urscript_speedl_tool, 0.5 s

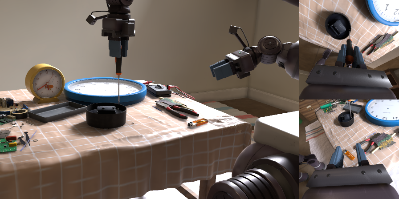R 217 196 1063, -90 42 -6, -7 0 100, 36. L -90 151 1066, 0 100 -1, 60 1 80, 19. Camera 812, 1 27 96, 100 -4 0

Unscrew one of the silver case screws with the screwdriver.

speedl(in_tool([0.000, 0.000, 0.000, 0.00, 0.00, 0.00]), a=5) # right
rq_move(156) # right
speedl(in_tool([-0.002, 0.007, 0.000, 0.01, 0.00, 2.10]), a=5) # left
rq_move(254) # left
